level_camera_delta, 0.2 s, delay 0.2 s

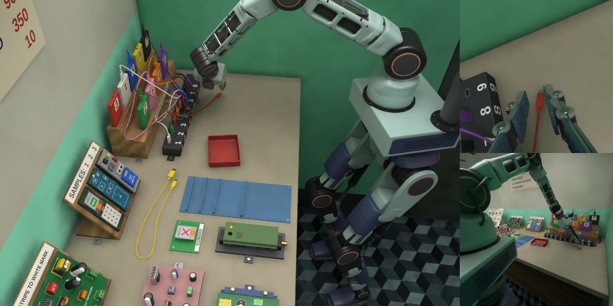R -45 976 1321, 12 78 62, 97 4 -24, 25. Base. Camera 1044, 0 71 71, 100 0 0

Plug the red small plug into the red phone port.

R502523506502497494500 B500500500
